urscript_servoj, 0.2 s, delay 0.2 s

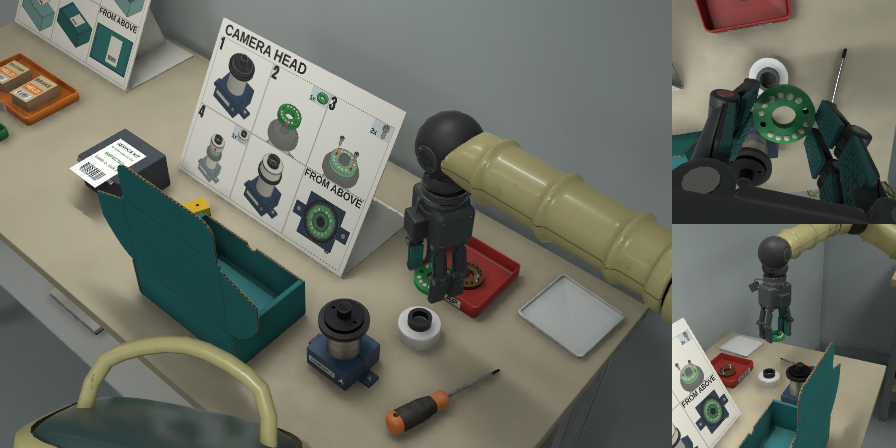R joints 118 17 77 94 -64 -85 -72, 695 108 951, 0 -1 -100, -58 -82 0, 56. Torso joints 434. Camera -58 -207 1832, 60 39 -70, 54 -84 1
servoj([2.0557, 0.2957, 1.3490, 1.6443, -1.1183, -1.4822, -1.2511])
rq_move(128)
set_torso([0.434])

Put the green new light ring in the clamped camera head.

servoj([2.1155, 0.2041, 1.3825, 1.6880, -1.0469, -1.4620, -1.0244])
rq_move(149)
